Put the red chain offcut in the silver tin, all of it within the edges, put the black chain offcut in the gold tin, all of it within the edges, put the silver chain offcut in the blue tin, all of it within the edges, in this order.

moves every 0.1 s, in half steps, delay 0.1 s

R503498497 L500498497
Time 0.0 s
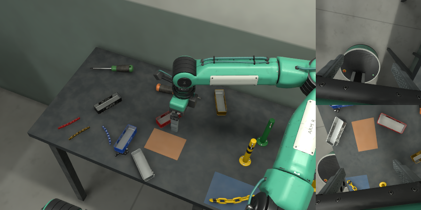C553 R517727409500600500541500591110e609666396 L447729306500600501541499591110e421713225

R501498499
R499500504500500503500
R495504514499500507500e500524508 L503498497
R487508526498502511500e502538513
R481512537496502516500e499550516
R476520546495502517500e495566520
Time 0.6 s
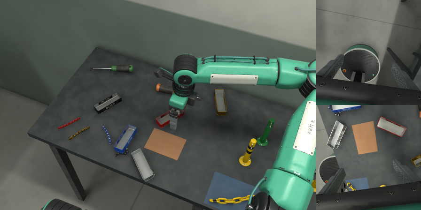C553 R515729412496600498541503591110e610670397 L447729306501600501541499591110e421713225

R468526552495502520500e489578523
R461534557495500523500e484584523
R451540558495498523500e471590525
R438546557497498524500e458592527
R427554555498496523500e447598524
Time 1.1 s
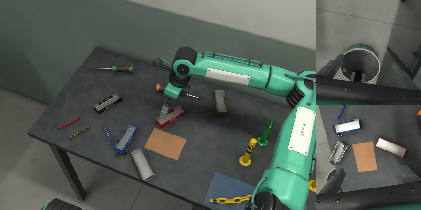C553 R505737427477597493540516590110e607690403 L447729306500600501541499591110e421713225

R413554550499492521500e429594524
R399554540501490520500e416584520
R385548529505488518500e403574516
R376544518508486515500e390562512
R369534509510484515500e383546508
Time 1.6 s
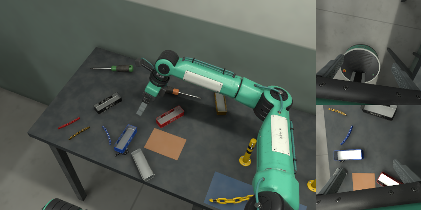C553 R477754441459590488527524593110e581716409 L447729306500600501541499591110e421713225

R367524499513482512500e384532501
R370510493517482511500e382520497
R374498489519482509500e387506493
R383488484519484506500e393496488
R395480481520484505500e402490485
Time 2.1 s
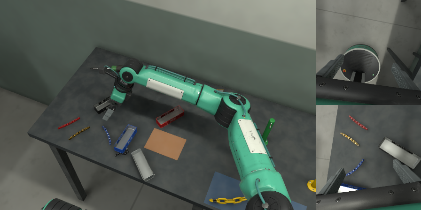C553 R445759441453588491510515598110e557720409 L447729306500600501541499591110e421713225

R407476482520486505500e413484485
R424474484517488505500e429482485
R442474486514490502500e443482485
R459480489510494501500e453490486
R476486491507496501500e470492491
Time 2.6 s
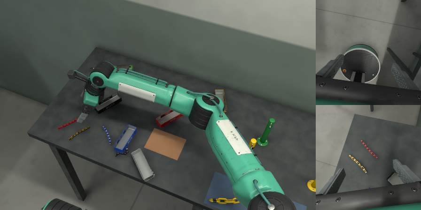C553 R422754437451587498497500600110e536716405 L447729306501600501541499591110e421713225

R491492495
hold
hold
hold
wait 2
R501494496
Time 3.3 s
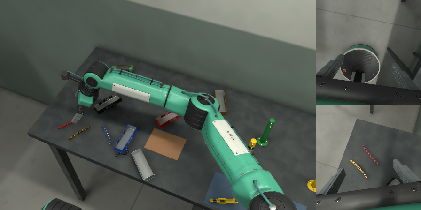C553 R419753436450587500495497600110e533714404 L447729306501600501541499591110e421713225

R503494494
hold
hold
R499498499500500500485
R490510499
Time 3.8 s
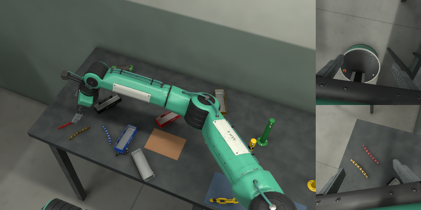C553 R419752436450587500495497600109e534714404 L447729306501600501541499591110e421713225

R479524499501500501460
R468544503501500501460
R456560503500500500462
R456564503
R463558501
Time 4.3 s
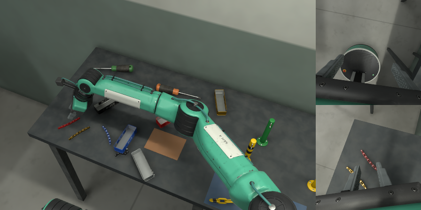C553 R410764437450587500495497600036e525718400 L447729306500600501541499591110e421713225

R477540501
R490524499501500501500
R497508500
R501502499
hold
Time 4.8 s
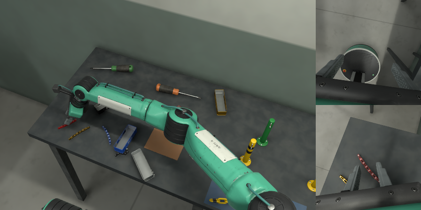C553 R406772438450586500495497600036e517721395 L447729306500600501541499591110e421713225

hold
hold
R501500496
R500504497
R500508497
R501508496
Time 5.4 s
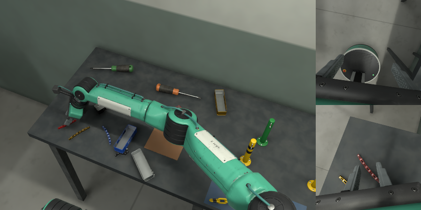C553 R405773438450586500495497600036e516721395 L447729306501600501541499591110e421713225

R501508496
R501506496
R501506496
R501506499
R501508499
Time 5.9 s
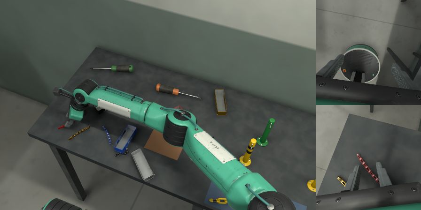C553 R405776438450586500495497600036e516723394 L447729306501600501541499591110e421713225

R501508496
R501506496
R503506497
R503506497
R503508497
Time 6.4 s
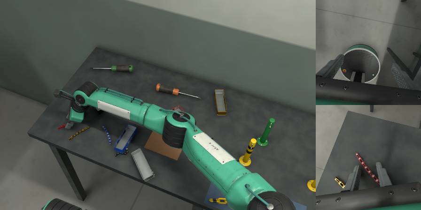C553 R405779438450586500495497600036e515724393 L447729306501600501541499591110e421713225

R501510499
R503498497
hold
hold
hold
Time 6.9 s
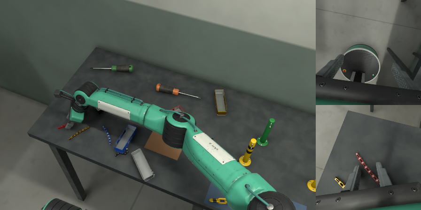C553 R405779438450586500495497600036e515724393 L447729306501600501541499591110e421713225

hold
hold
R501498499500500500464
hold
hold
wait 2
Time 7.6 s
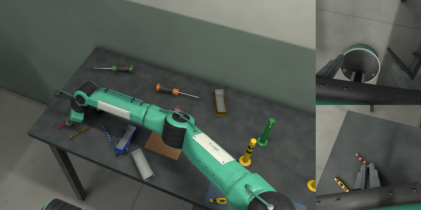C553 R405779438450586500495497600006e515724393 L447729306501600501541499591110e421713225

R503496497
hold
hold
R501472496
R504442496500502500500
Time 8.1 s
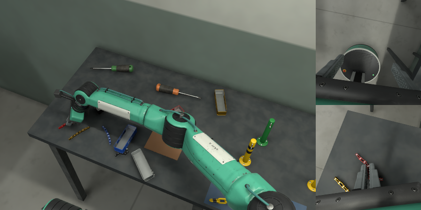C553 R405779438450586500495497600006e515724393 L447729306501600501541499591110e421713225

R517408488500512494500
R533390476500524489500
R565412457498534485500
R594450437497542483500e584480542
R611480428494548480500e582488535
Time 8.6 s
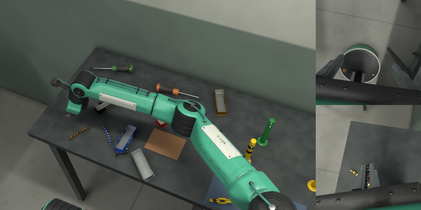C553 R413758433457590507511497599006e525717401 L447729306501600501541499591110e421713225

R615494424491550478500e567492525
R613500423486552476500e556498517
R615500424485554478500e553498514
R615500424484556479500e554496512
R616500425482554481500e556496511
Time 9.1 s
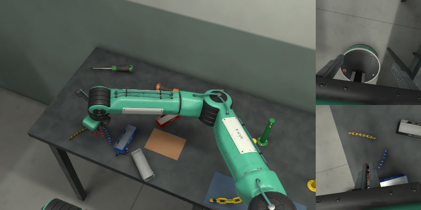C553 R445756412482597515559499581006e549714409 L447729306501600501541499591110e421713225

R616502425480552484500
R615502424480548487500
R607502430483540489500
R594506437486532492500
R568510454490520493500
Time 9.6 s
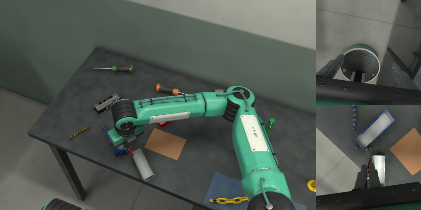C553 R472757395497600505586500551006e565713410 L447729306501600501541499591110e421713225

R540512472496510496500
R516508485497504497500
hold
hold
hold
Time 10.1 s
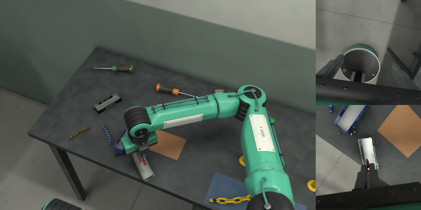C553 R482759388500600500591500542006e572712410 L447729306501600501541499591110e421713225

hold
hold
R501498499
hold
hold
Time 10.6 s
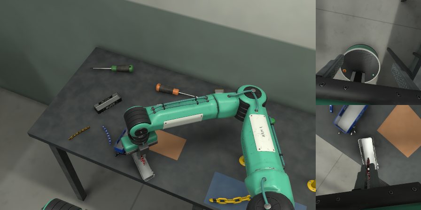C553 R482759388500600500591500542006e572712410 L447729306501600501541499591110e421713225

hold
hold
hold
hold
R503514497
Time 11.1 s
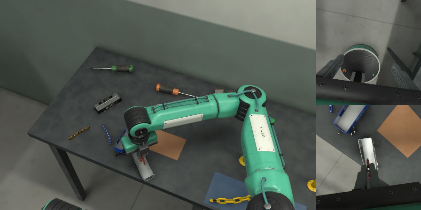C553 R482759388500600500591500542006e572712410 L447729306501600501541499591110e421713225

R503530497501502501500
R503538497
R503538497
R503540497499500501500
R501538496e499504499
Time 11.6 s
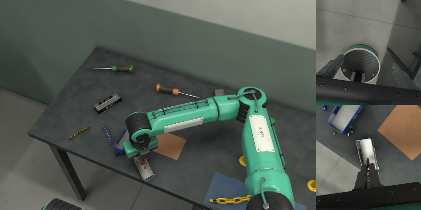C553 R483767388500600501591500541006e573714410 L447729306501600501541499591110e421713225

R501534496
R500526497
R503520497
R501512499
R503506497
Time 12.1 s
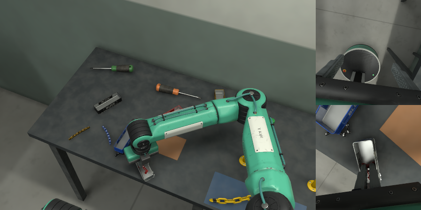C553 R483776388499600500591501541006e573716410 L447729306501600501541499591110e421713225

R503506497
hold
hold
R503504497500500497510
R503502497500500497506
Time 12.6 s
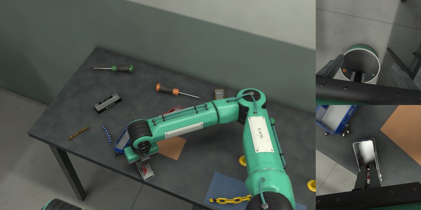C553 R483776388499600500591501541006e574716410 L447729306501600501541499591110e421713225

hold
hold
hold
hold
hold
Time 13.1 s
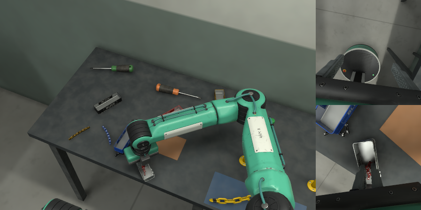C553 R483776388500600500591500541012e573716410 L447729306501600501541499591110e421713225

R501474499
R497448500500506500507
R472432512500532503500
R444432525499560501513
R425458534500576500500
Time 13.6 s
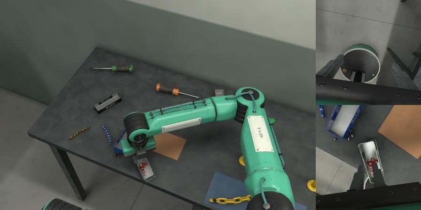C553 R479766390499600500597501526029e571715410 L447729306500600501541499591110e421713225

R416488537500580500504
R421514535500576500500e422518490
R429528532500566500500e432516488
R453532521501544501500
R476530511501522501500
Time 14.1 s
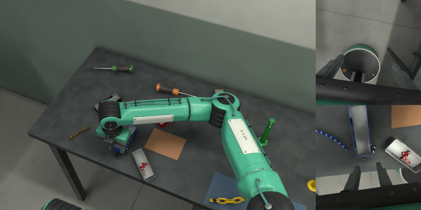C553 R458767399501600499592499461036e552718408 L447729306501600501541499591110e421713225

R492518503
R499504499501502501500
R501498499501500501500
hold
R501500499500502500492
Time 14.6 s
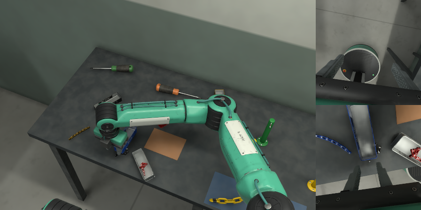C553 R456770400500600500589500455036e549720407 L447729306501600501541499591110e421713225

R501510496500512500500
R503520494501524501500
R504526493501530501500
R504528493500528500500
R503526494500516500500
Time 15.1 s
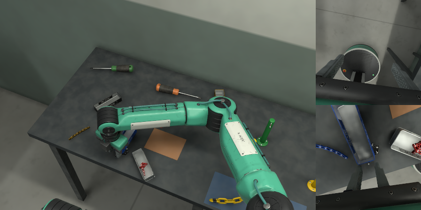C553 R457775400500600500580500440028e550722407 L447729306501600501541499591110e421713225

R500524497500506500500
R500516497
R500508497
R501504499
R501500499
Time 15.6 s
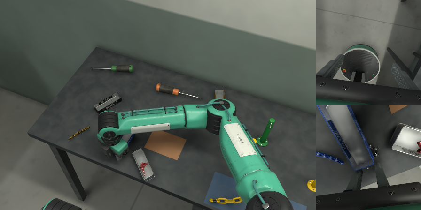C553 R457780399500600500577500436028e550725406 L447729306501600501541499591110e421713225

R501500499500500500472
hold
hold
hold
hold
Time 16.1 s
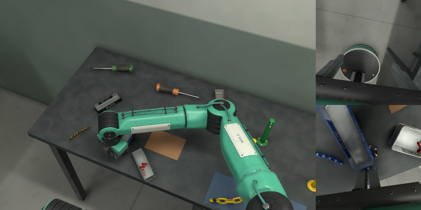C553 R457780399500600500577500436006e550725406 L447729306501600501541499591110e421713225

hold
R501478499
R501454499
R503420497501498501500
R507398498e495462509
R520392508500494500500
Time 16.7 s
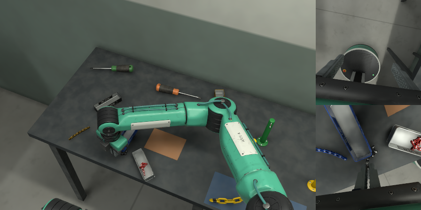C553 R457771399499600500577501436006e550722407 L447729306501600501541499591110e421713225

R538404521501490499500
R564434537501486499500
R584462548499484499500
R594484555499484499500
R594494558500484500500
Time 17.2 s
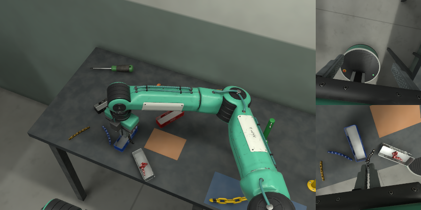C553 R470751407499600500583501445006e562713410 L447729306501600501541499591110e421713225

R595498556500484500500
R595496556501482499500
R595496556501482499500
R594498558500482500500
R595500556500480500500
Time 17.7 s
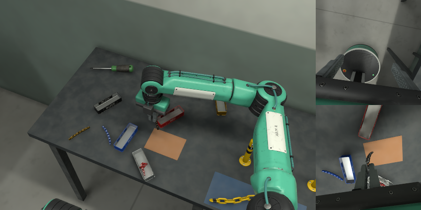C553 R495750423499600501591501459006e587705409 L447729306501600501541499591110e421713225

R597498558501480499500
R595498556501482499500
R595498556501482499500
R594498558500482500500
R594496558500482500500
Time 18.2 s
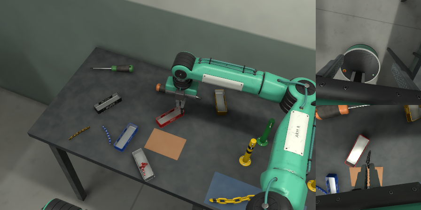C553 R521750439500600501597501476006e608695403 L447729306501600501541499591110e421713225

R595498556501484499500e539478479
R595498556501484499500e536486479
R594498558500484500500
R595502556500486500500
R588506552501488499500
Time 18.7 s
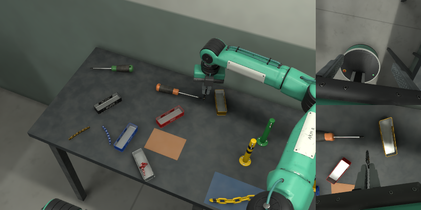C553 R547750455499600500600501492006e619689396 L447729306501600501541499591110e421713225

R575508546501490499500
R552510529
R530510515501498499500
R511506505
R504500501
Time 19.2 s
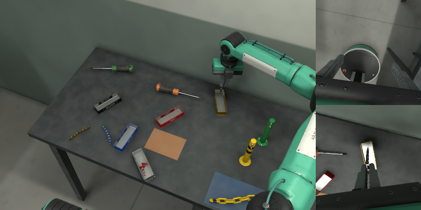C553 R564753466500600500600500499006e623686394 L447729306501600501541499591110e421713225

hold
hold
R501496496
hold
hold
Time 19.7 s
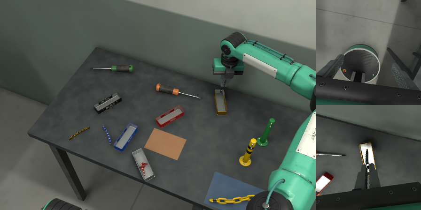C553 R564754466500600500600500499006e623686394 L447729306501600501541499591110e421713225

hold
hold
hold
hold
hold
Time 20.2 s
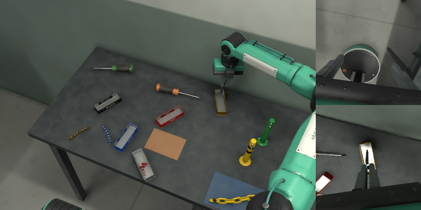C553 R564754466500600500600500499006e623686394 L447729306501600501541499591110e421713225

hold
R500512497
R500528497499500501500
R499536499
R498536496
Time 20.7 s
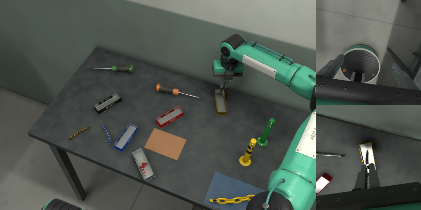C553 R564757466500600500600500499006e622687394 L447729306501600501541499591110e421713225

R500536486
R499536475
R502536469
R500534467
R502532469
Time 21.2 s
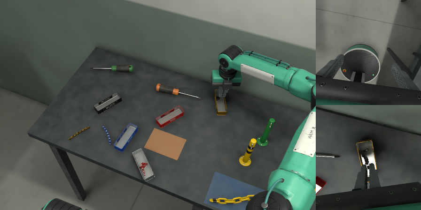C553 R564768462500600500600500499006e622686394 L447729306501600501541499591110e421713225

R502530472
R501526476
R498520479
R500512486
R501508490
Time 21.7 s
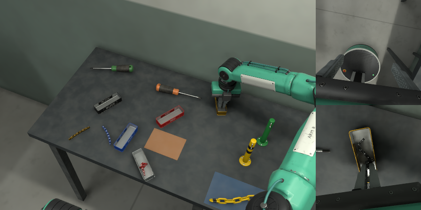C553 R564776456500600500600500499006e623685393 L447729306501600501541499591110e421713225

hold
R501498496
hold
hold
R501498499500500500510
R501498499500500500506
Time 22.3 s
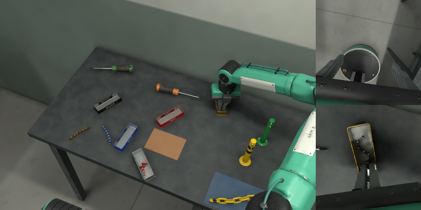C553 R564777455500600500600500499006e624685393 L447729306501600501541499591110e421713225

hold
hold
hold
hold
R500478497
R498456496
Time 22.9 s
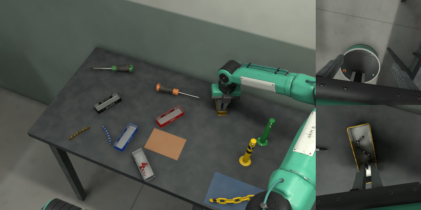C553 R564777455500600500600500499012e623685393 L447729306501600501541499591110e421713225

R488432486501498499500e511496491
R474420473501494499500e510498493
R450438456500492497500e499502501
R433466440500490494508e485510513
R421486432500488494500
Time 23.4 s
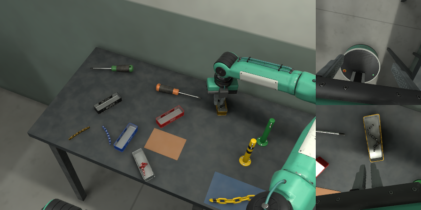C553 R556761448502600500600498503012e626683390 L447729305500600501541499591110e421713225

R418494432500488494511
R420498431500488494500
R420498431501488493510
R421498432503488494500
R420498431501486496510
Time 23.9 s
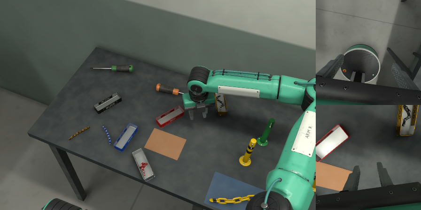C553 R534760430508600502599492515039e617689397 L447729306501600501541499591110e421713225

R421498429500486494500
R420498431501486493510
R420496431503486494500
R420496431503486494500
R421498432503488494500
